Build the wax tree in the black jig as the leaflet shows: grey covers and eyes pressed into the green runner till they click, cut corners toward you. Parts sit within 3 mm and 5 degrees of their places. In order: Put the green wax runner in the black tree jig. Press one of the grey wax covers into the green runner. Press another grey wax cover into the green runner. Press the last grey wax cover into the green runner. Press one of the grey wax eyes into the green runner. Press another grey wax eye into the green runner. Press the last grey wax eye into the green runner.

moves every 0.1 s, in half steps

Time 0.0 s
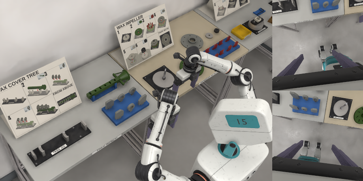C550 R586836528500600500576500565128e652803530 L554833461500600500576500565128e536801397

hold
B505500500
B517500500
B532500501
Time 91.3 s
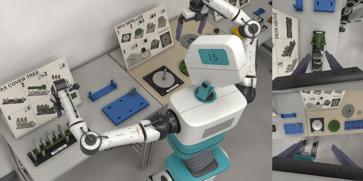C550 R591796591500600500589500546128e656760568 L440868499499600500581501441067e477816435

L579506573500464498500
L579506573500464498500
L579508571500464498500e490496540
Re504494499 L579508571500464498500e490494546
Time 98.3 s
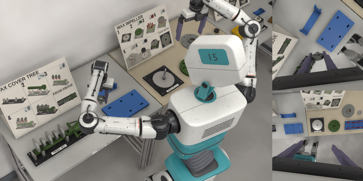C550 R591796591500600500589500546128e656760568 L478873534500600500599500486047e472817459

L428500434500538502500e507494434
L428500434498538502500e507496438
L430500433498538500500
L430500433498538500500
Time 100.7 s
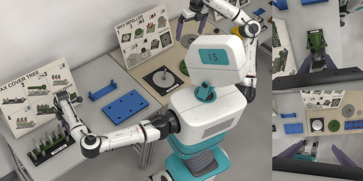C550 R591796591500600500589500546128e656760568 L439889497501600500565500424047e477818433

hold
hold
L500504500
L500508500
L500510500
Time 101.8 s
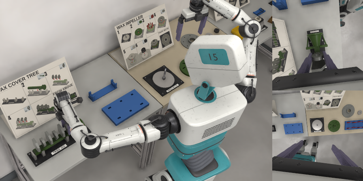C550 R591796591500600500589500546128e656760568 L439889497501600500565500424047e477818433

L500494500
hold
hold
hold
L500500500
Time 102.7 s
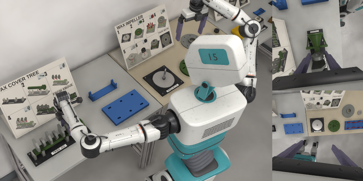C550 R591796591500600500589500546128e656759568 L439889497501600500565500424063e477818433

hold
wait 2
L500480500
L500456500500500500503
L500430500
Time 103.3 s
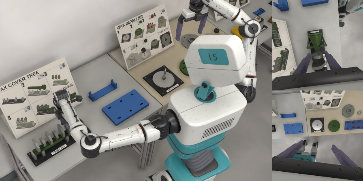C550 R591796591500600500589500546128e656760568 L439885497501600500565500424063e477818433

L502416500500500500505
L504408497
L507410493
L517416479
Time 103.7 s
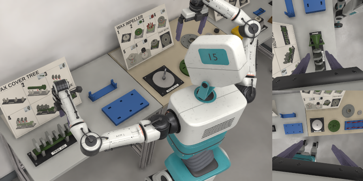C550 R591796591500600500589500546128e656760568 L440866497501600501565500424068e477816434

L527428466
L527448466
L521466475
L510484488
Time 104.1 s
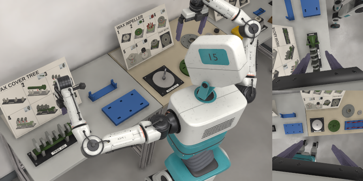C550 R591796590500600500589500546128e656760568 L445853490500600501565500424068e479815430

hold
hold
hold
hold
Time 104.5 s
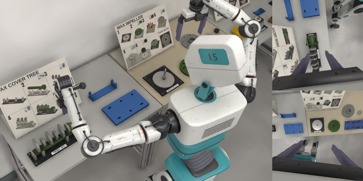C550 R591796591500600500589500546128e656760568 L445853490501600500565500424068e479815430

hold
hold
hold
hold
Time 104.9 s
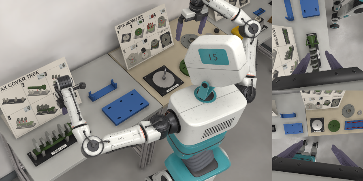C550 R591796591500600500589500546128e656760568 L445853490501600500565500424068e479815430

hold
hold
hold
hold
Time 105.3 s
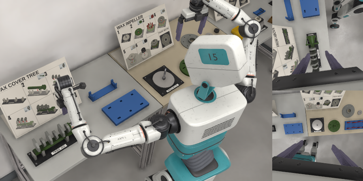C550 R591796591500600500589500546128e656760568 L445853490501600500565500424068e479815430

done
